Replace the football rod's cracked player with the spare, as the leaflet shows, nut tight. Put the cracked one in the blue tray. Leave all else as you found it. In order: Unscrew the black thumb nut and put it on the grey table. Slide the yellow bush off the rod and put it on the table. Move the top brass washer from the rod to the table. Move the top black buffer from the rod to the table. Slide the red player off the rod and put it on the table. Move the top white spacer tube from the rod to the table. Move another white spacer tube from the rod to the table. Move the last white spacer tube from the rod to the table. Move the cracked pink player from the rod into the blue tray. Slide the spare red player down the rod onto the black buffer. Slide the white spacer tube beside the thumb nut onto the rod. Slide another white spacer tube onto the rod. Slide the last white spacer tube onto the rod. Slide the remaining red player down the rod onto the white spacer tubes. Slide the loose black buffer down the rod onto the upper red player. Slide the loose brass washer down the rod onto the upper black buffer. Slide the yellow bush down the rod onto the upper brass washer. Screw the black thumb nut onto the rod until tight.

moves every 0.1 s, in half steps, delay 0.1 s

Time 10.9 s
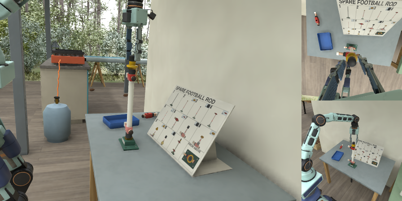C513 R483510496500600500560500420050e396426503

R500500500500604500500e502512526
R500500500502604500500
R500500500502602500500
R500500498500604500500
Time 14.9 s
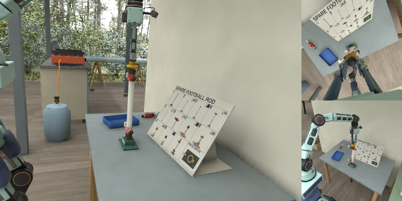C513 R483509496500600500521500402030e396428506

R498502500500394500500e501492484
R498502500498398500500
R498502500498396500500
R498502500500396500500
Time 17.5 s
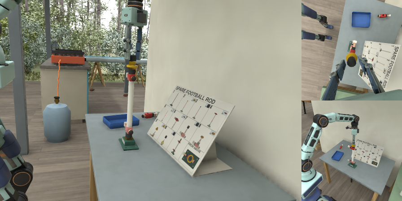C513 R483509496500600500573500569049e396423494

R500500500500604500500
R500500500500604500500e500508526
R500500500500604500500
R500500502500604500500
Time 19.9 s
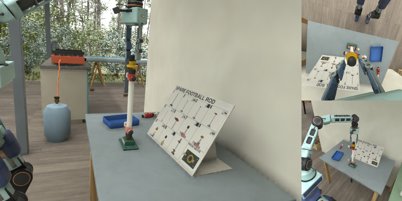C513 R483509496500600501434500575049e399439521

R500502502500580500500
R500500498500558500500
R500500498500530500500
R500500500
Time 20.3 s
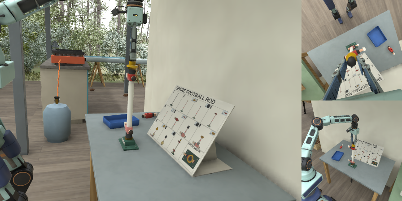C513 R483509496500600500490500599032e400443524

hold
hold
hold
hold
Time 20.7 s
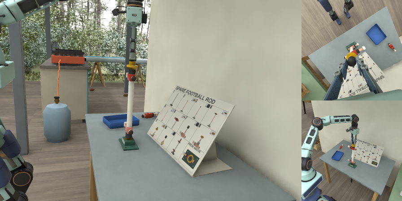C513 R483509496500600500493500600030e400443524

R500500500500466500500
R500500500500432500500e499490492
R500500500500412500500
R500500500500400500500
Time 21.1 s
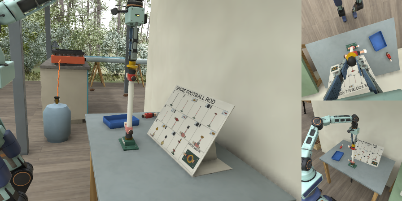C513 R483509496500600500460500592030e399442523

R500500500500398500500
R500500500500398500500e497484486
R500500500500396500500
R500500500500394500500
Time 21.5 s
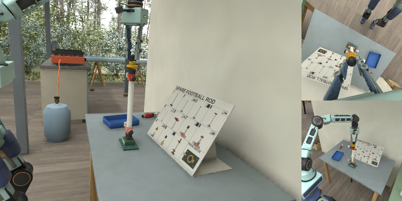C513 R483509496500600500407500538030e399438520

R500500500500396500500
R500500500500396500500
R500500500500396500500e495486484
R500500500500396500500
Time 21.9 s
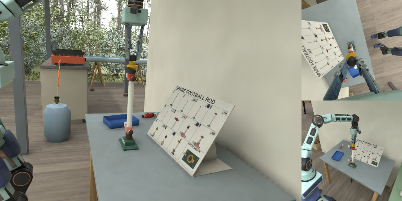C513 R483509496500600500408500460030e398433515

R498500500500398500500
R498500500500396500500
R498500500500396500500
R498502500500396500500e499490480
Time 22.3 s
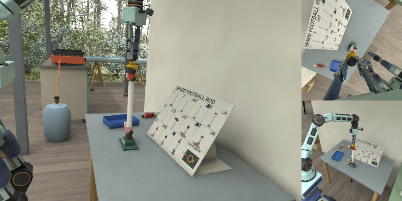C513 R483509496500600500464500407030e397430510

R498502500500396500500
R498502500500396500500
R498502500500396500500
R498502500500398502500
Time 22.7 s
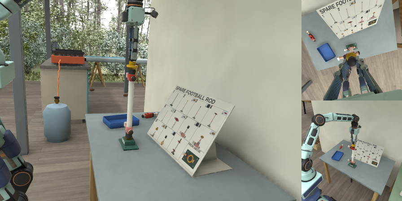C513 R483509496500600500541500409030e396427505

R498502500500396502500e501494484
R498502500500396500500
R498502500500396500500
R500502500500396500500
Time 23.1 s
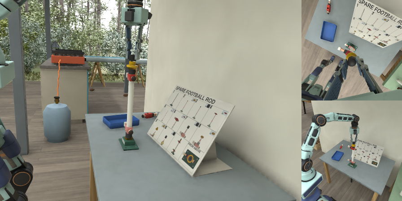C513 R483509496500600500594500465030e396425501

R500502500500398500500
R500502500500396500500
R500502500500398500500e501496484
R500502500500398500500
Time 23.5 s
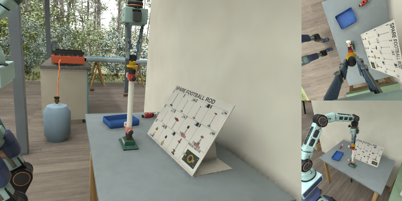C513 R483509496500600500591500542030e396424495

R500502500500396500500
R500502500500400500500
R500502500500420500500
R500502500500442500519
